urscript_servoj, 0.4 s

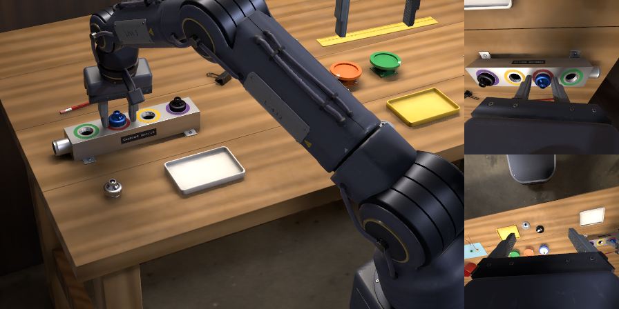R joints -35 40 13 70 -22 85 50, 441 67 290, 0 0 -100, 0 100 0, 110. L joints 21 54 -5 54 -10 50 -21, 641 454 55, 26 0 -97, -1 100 0, 41. Torso joints 523. Camera -518 657 876, 74 -27 -61, -33 -94 2
servoj([-0.6051, 0.7013, 0.2211, 1.2303, -0.3866, 1.4912, 0.8770]) # right
rq_move(0) # right
servoj([0.3743, 0.9394, -0.0907, 0.9480, -0.1663, 0.8741, -0.3661]) # left
rq_move(161) # left
set_torso([0.523])

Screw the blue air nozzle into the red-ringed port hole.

servoj([0.1510, 1.0007, -0.4297, 0.9369, -0.1156, 0.8857, 0.5670]) # left
